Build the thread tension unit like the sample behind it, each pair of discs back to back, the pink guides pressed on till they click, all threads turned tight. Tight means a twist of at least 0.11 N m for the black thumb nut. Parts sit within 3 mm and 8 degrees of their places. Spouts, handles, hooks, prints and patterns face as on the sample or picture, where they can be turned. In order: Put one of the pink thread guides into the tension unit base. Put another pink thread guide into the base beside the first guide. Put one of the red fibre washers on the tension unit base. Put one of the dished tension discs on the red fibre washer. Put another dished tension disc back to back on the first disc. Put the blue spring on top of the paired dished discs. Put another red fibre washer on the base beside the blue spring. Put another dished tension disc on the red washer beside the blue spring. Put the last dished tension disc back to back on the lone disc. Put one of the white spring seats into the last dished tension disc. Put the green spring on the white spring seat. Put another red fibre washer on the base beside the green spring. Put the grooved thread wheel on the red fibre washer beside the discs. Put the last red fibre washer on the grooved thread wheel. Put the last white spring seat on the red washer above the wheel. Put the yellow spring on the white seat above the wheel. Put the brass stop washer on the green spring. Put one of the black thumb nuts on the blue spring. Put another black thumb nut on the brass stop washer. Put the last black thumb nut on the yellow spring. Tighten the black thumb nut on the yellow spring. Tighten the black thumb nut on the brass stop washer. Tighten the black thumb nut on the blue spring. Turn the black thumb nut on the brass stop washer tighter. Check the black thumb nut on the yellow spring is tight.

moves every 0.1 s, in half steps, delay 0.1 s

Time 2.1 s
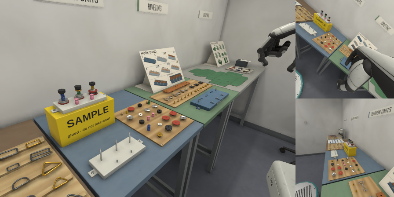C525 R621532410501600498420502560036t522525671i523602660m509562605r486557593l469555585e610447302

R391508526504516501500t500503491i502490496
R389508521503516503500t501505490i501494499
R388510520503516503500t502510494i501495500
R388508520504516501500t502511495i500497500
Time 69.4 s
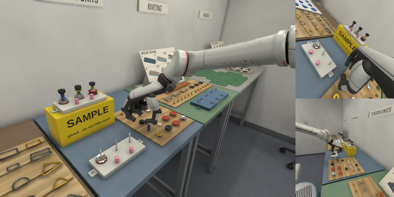C525 R497593391498600498404499527020t524537654i524596657m509562606r486557593l470555584e594506311

R533530541504492496500
R518528519503496497500
R506520505501498499500
hold
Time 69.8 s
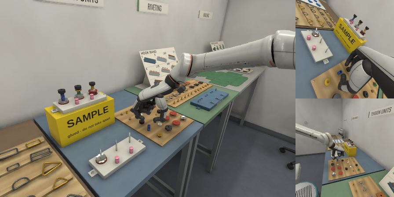C525 R503599398500600499402500521020t524537654i524596657m509562606r486557593l470555584e593507315

R501500499
hold
hold
hold
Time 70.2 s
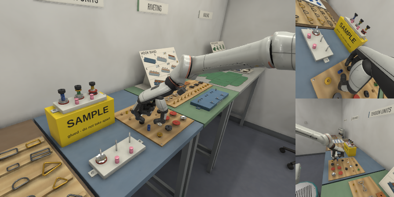C525 R503600399500600499402500521020t524537654i524596657m509562606r486557593l470555584e593507315

R500512494t501503500i500497499
R500524492t501505500i500494499
R500530494i500495500
R501526499i500496500
R501522499t500502500
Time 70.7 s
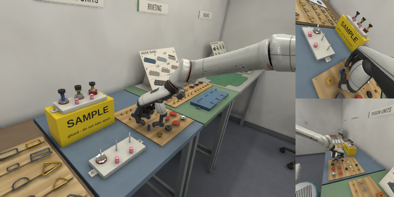C525 R503604398500600499402500521014t525541654i524591656m509562606r486557593l470555584e593507316

R501514499
R501506499t500499499i501498499m500500499
Rt499500500i500499500m500499500
Rt500501500i500498500m500500499
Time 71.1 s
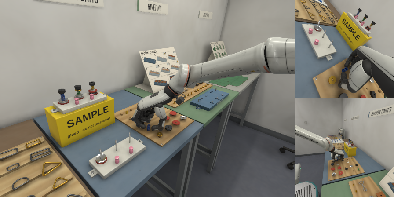C525 R503608398500600499402500521012t524543654i525589656m509562605r486557593l470555584e592508317

Rt500503500i500497499m500500496r499500496l500501497
Rt500502500i500498500m500500501r499500500l500500501
Rt500504500i501495500m500500502r500500501l500500501
hold
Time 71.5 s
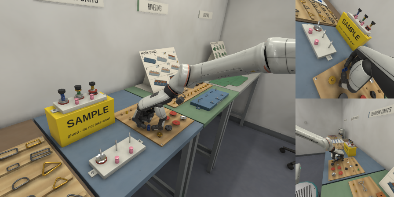C525 R503608398500600499402500521008t524545654i525587656m509561604r486557592l470556584e592508317

Rt500504500i500495500
Ri500495500
Rt500503500i500495500
Rt500503500i501495500
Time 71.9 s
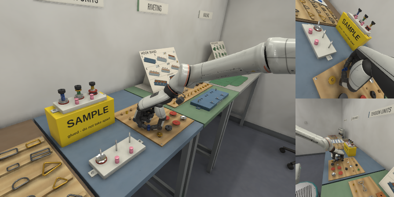C525 R503608398500600499402500521001t524549654i526581657m509562605r486557594l470556585e592508317

Rt500500499i500499499
Rt501502499i501498498m500500496r500500497l500500497
R501500499m500499495r500500496l501500496
R501498499t501504499i501496499r500500496l501501496
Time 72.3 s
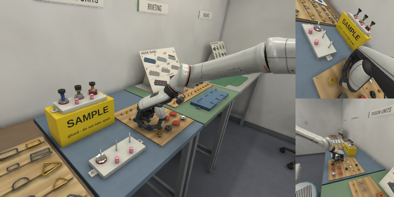C525 R503608398500600499402500521001t525549654i526580656m509562602r486557591l470556582e592508316

R501490499t500504499m500500495r500500496l501501496
R501482499m500500495r500500496
R501470499r500500496l500501497
R500458500m500500496r500501496l500501497
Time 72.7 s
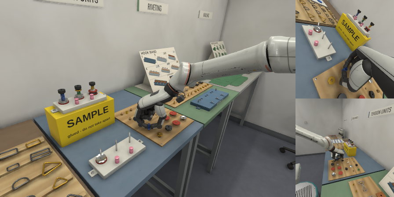C525 R503605397500600499402500521000t524550654i526580657m509561597r486557586l470557578e593507315

R492446506m500501496r499501496l500501497
R479442514500504500500
R453458528500510500500m500502498r499502498l500501498
R428476538500514500500
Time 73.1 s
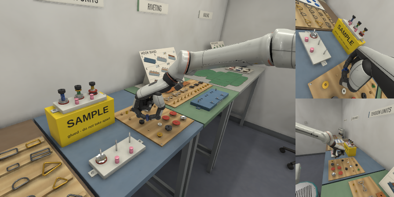C525 R498594401500600500403500524000t524550654i526580657m509562593r486558583l469558575e591508317

R415490517500516500500
R414492485500520500500
R431494446501522501500
R450494418503522503500
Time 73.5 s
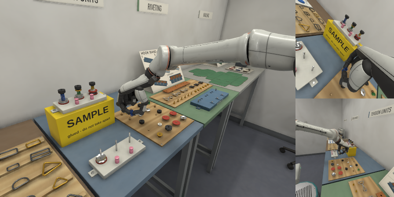C525 R480592399501600498407502538001t524550654i526580657m509563592r486559582l469559574e584510319

R462494401504522501500
R466496400503520500500
R468496401501520501500
R469496402500520503500
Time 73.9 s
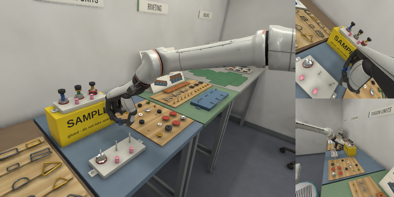C525 R472592378501600500415501552001t524550654i526580657m509563592r486559582l469559574e587507308

R471496401499520501500
R471496404499518499500
R474496418499514499500
R479496430500512500500
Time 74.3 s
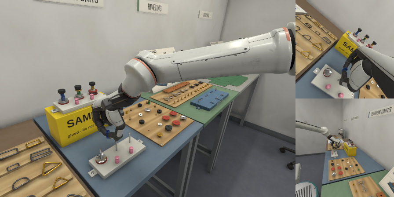C525 R466591357500600500423500563001t524550654i526580657m509563592r486559582l469559574e589506302

R486498450t502504499m500500499r500501499
R491498468497504500500
R498500487497502500500
hold
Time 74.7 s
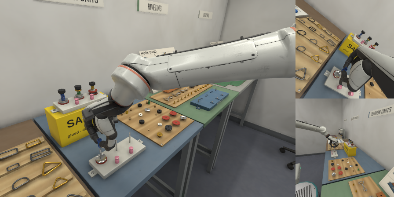C525 R464591349500600500425500566000t525550655i526580657m509563591r486560581l469559574e588506301

hold
hold
hold
R501502501502500504500
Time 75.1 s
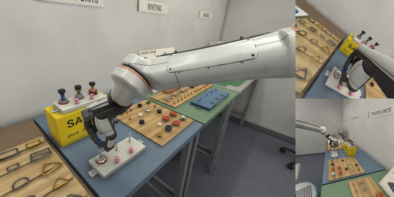C525 R464591349500600500425500566000t525550655i526580657m509563591r486560581l469559574e589506301

R504508501503500508500
R504510501
R503508500
R503510500
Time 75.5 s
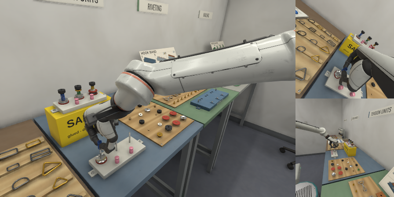C525 R464593350497600501425497566000t525550655i526580657m509563591r486560581l469559574e590505300

R503512500
R501514501
R500520500
R501526499
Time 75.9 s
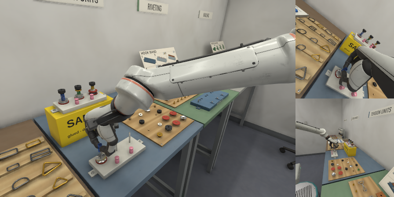C525 R463597350497600501425497566000t525550655i526580657m509563591r486560581l469559574e589506301

R503528500
R501524501
R503520500
R503512500
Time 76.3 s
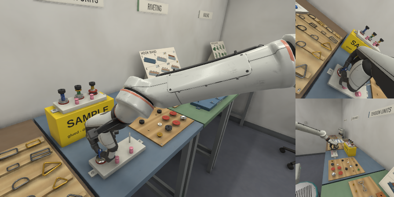C525 R464603349497600501425497566000t525550655i526580657m509563591r486560581l469559574e587506301

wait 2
Rt500502499i500497499
Rt500501500i500499500
Rt500499500i500501500
Rt500499500
Rt500498500i500502500
Rt500497500i500503500
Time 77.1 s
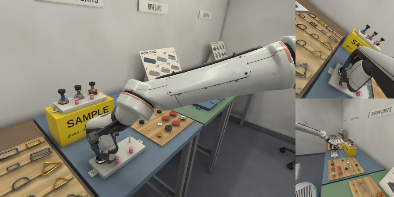C525 R464603349497600501425497566003t525548655i526581657m509563591r486560581l469559574e587506301

Rt500494501i499508500m500499502r500499502l500499502
Rt499489501i498512499m500499507l501498505
Rt499487501i498515499m500498510r501496505l500499505
Rt499489501i498512499m499500509r500498508l500500505
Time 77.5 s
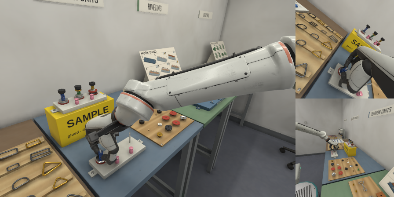C525 R464603350497600501425497566015t524540656i525591657m509562596r486559584l469557577e587506301

Rt499495500m499500507l500500504
Rt499499499i499502500r499501505
Rm500500503r500500503l501500502
Rt500500499r500500503l501499502
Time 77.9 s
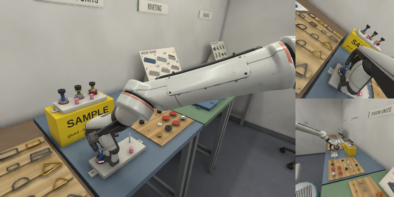C525 R464603350497600501425497566027t523533655i523600656m508562605r486557592l469557582e587506301

R503494500
R503478500
R503460503l501499501
R513448509500498500500
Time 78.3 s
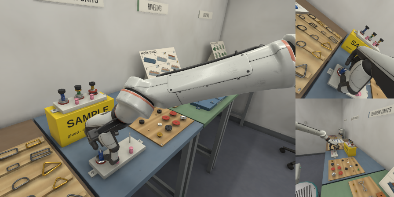C525 R464599350497600501425497566027t523533655i523600656m509562605r486557594l470556584e589506301

R527448521500496500500
R550462543500492500500
R573486560500488497500
R581498568499486499500
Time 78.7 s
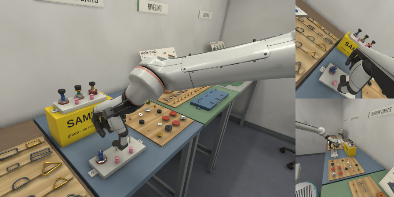C525 R474592358497600501421497562027t523533655i523600656m509562605r486557594l470555584e597504299

R583500569499484499500
R584502571500484497500
R583502569500482497500
R583502569501480499500
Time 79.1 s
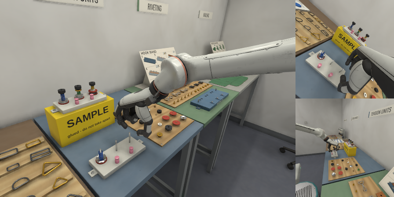C525 R492592374497600500414498551027t523533655i523600656m509562605r486557594l470555584e603504298

R583502569501480499500
R581502568500482497500
R580500569500482497500
R580502569501482496500
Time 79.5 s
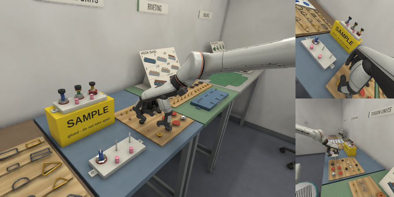C525 R509592389497600500408498538027t523533655i523600656m509562605r486557594l470555584e603504300

R581504568501482496500
R581504568498482496500
R581506568498484496500
R568514559500488497500
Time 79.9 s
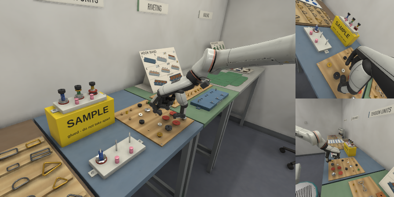C525 R527593404499600499403499526027t523533655i523600656m509562605r486557594l470555584e601505309

R555520547500490497500
R536526529500494497500
R518524513500496497500
R504514501
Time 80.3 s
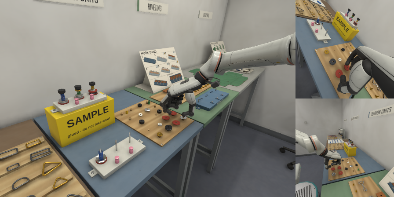C525 R536598412499600499402499520027t523533655i523600656m509562605r486557594l470555584e600507316

hold
R500500497501500499500
hold
R500500497
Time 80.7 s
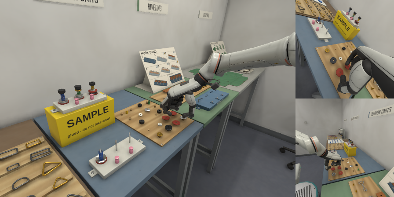C525 R536599412500600499402500520027t523533655i523600656m509562605r486557594l470555584e600507316

R500510494
R498522493
R500528494
R500526497
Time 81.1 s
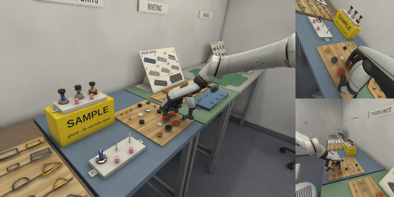C525 R535603411500600499402500520027t523533655i523600656m509562605r486557594l470555584e600507316

R501522499
R501516499
hold
hold
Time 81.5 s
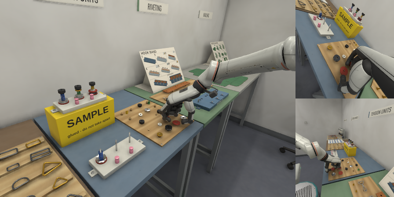C525 R536607411500600499402500520027t523533655i523600656m509562605r486557594l470555584e599507317

hold
Rt501507500i501495500
hold
Ri501495500
Ri500495500
